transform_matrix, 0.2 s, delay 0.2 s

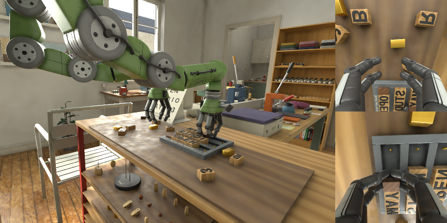R 634 -133 41, 0 0 -100, -99 -10 0, 3, tips 18 -11 142, 18 7 141, -18 25 146, -18 -25 147. L 517 77 76, 0 0 -100, 99 10 0, 43, tips 19 29 147, 18 -30 147, -18 -29 146, -18 29 147. Base. Camera 42 -614 285, 60 78 -20, 80 -60 3
right matrix: 0.104 -0.995 0.001 0.634 -0.995 -0.104 -0.001 -0.133 0.001 -0.001 -1.000 0.041; gripper: 0.003; thumb: 0.018 -0.011 0.142; index: 0.018 0.007 0.141; middle: -0.018 0.025 0.146; ring: -0.018 -0.025 0.147
left matrix: -0.100 0.995 -0.004 0.517 0.995 0.100 0.003 0.077 0.004 -0.003 -1.000 0.076; gripper: 0.043; thumb: 0.019 0.029 0.147; index: 0.018 -0.030 0.147; middle: -0.018 -0.029 0.146; ring: -0.018 0.029 0.147
base: 0.000 0.000 0.000

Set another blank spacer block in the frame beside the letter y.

right matrix: 0.105 -0.995 0.001 0.634 -0.995 -0.105 -0.001 -0.132 0.001 -0.001 -1.000 0.040; gripper: 0.010; thumb: 0.018 -0.017 0.144; index: 0.018 0.014 0.144; middle: -0.018 0.012 0.142; ring: -0.018 -0.012 0.142
left matrix: -0.142 0.990 0.002 0.520 0.990 0.142 0.002 0.088 0.002 0.003 -1.000 0.075; gripper: 0.046; thumb: 0.019 0.031 0.147; index: 0.018 -0.031 0.147; middle: -0.018 -0.030 0.147; ring: -0.018 0.031 0.147
